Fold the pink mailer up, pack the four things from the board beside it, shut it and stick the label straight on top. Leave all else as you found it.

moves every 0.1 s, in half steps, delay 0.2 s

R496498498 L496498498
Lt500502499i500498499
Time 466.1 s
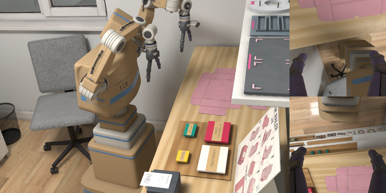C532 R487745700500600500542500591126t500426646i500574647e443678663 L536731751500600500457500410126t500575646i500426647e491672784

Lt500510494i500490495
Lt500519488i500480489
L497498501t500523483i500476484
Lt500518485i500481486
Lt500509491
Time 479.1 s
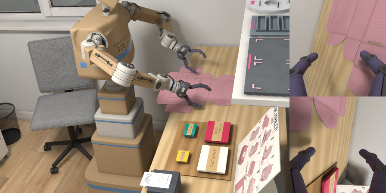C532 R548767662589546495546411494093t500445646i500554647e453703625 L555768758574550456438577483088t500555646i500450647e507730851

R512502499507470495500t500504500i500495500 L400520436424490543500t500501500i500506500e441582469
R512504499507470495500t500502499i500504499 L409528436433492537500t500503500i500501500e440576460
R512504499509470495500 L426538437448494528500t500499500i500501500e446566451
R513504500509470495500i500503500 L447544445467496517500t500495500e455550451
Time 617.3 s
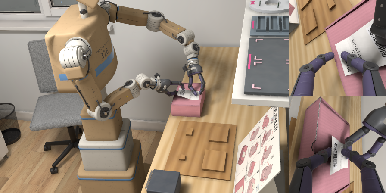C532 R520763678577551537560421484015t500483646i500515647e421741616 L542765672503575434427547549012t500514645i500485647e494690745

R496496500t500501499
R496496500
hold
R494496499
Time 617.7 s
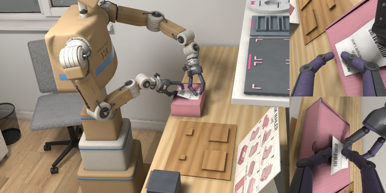C532 R519763678577551537560421484015t500484646i500515647e420742616 L542765672503575434427547549012t500514645i500485647e494690745

R493496501 Lt500517505
R490496502
R490496502
R494498499
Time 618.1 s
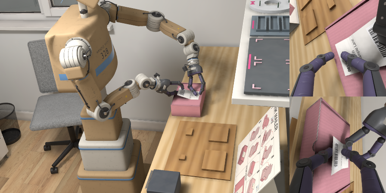C532 R519763678577551537560421484014t500484646i500515647e420742616 L542765672503575434427547549012t500514645i500485647e494690745

Rt500500501
hold
hold
hold
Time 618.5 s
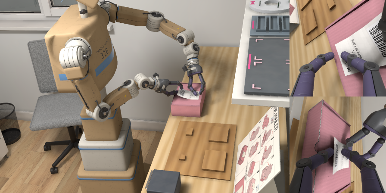C532 R518762679577551537560421484014t500484646i500515647e419742616 L542765672503575434427547549012t500514645i500485647e494690745

Lt500516505
R499498497
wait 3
R488498501
R477498502
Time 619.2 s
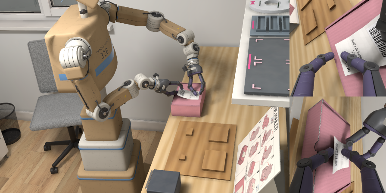C532 R518763678577551537560421484014t500484646i500515647e419742616 L542765672503575434427547549012t500514645i500485647e494690745

R468496498
R463490489
R460478458
R459464429e465504434 L494508504
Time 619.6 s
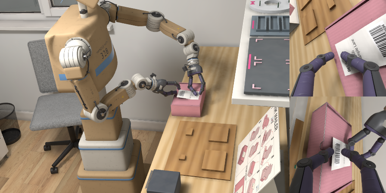C532 R514762678577551537560421484014t500484646i500515647e417742615 L542765672503575434427547549012t500514645i500485647e494690745

R462458408 L495486502t500516506
R464460405 L489464504
R467466408 L461466512
R468472414 L435482520498500499500t500498499e499498580
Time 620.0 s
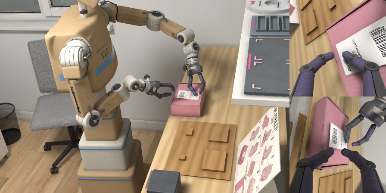C532 R506756663577551537560422484014t500484646i500515647e410743604 L541763672503576435426546550020t500522649i500485647e495689746

R475478428 L446494516t500489496
R484484446 L477496507t500488496
R492490467 Lt500492497
Lt500496499
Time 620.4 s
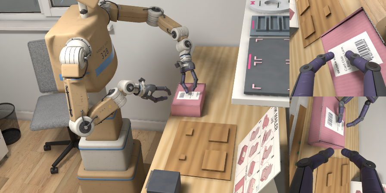C532 R501751648577551537560421484014t500484646i500515647e404739585 L533761674504575434427547549022t500524649i500485647e494688759

hold
hold
hold
hold
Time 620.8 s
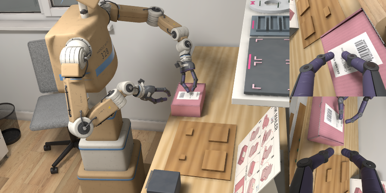C532 R500750644577551537560421484014t500484646i500515647e404737580 L532760674504575434427547549014t500516646i500485647e494688759

R499500502
L497498501
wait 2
L496514498
L497530496
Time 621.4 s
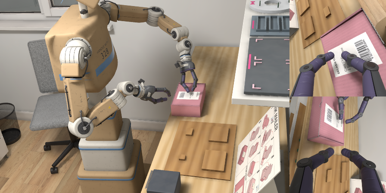C532 R500750644577551537560421484014t500484646i500515647e404737580 L532760674503575434427547549014t500516646i500485647e494688759

L497534496
L498524499
L497514501
L499504502
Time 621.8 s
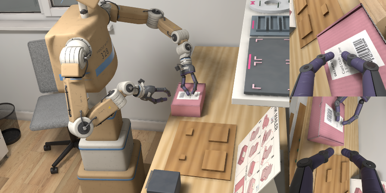C532 R500750644577551537560421484014t500484646i500515647e404737580 L532765674503575434427546549014t500516646i500485647e494691757

R499498502 L499472502t500506502
L494444504t500507503
L462456510t500503501
L431494518500502500500t500499500
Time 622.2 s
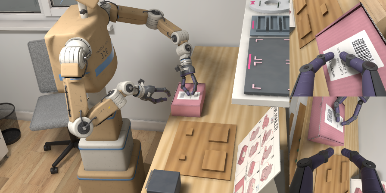C532 R500750644577551537560421484014t500484646i500515647e405737580 L532765674503575434426546549012t500514646i500485647e494690757

L443524517t500499499
L476536508
L496534500
L498524499
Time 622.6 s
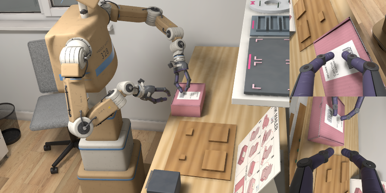C532 R500750644577551537560421484014t500484646i500515647e404737580 L523762676504575434427547550014t500516646i500485647e492691766

L497512501
L499504502t500503502
L502472501t500505503e505480503
L501440503t500506503e510460512
